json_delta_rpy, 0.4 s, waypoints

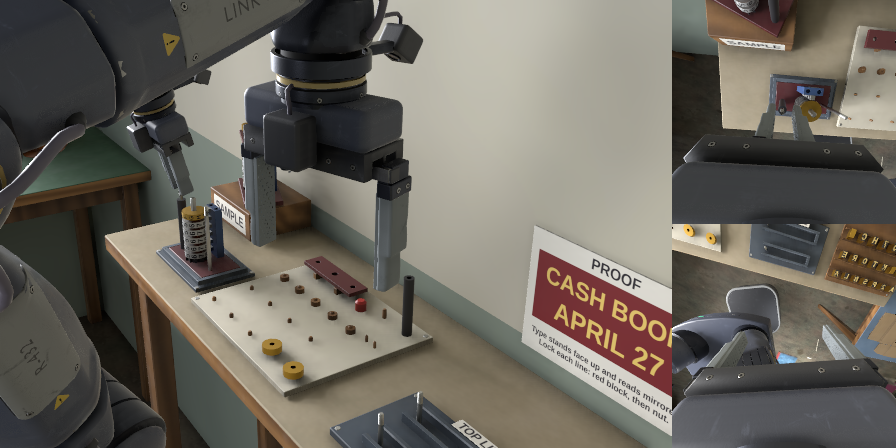R 232 -305 300, 0 0 -100, 0 -100 0, 110. L 571 252 118, 24 -8 -97, -32 -95 0, 23. Camera -198 -657 567, 72 56 -41, 62 -79 0

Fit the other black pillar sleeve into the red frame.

{"right": {"position": {"x": -0.1, "y": -0.3, "z": 0.0}, "rotation": {"roll": 0.0, "pitch": -0.1, "yaw": 0.0}}, "left": {"position": {"x": 2.0, "y": -71.8, "z": 38.3}}}
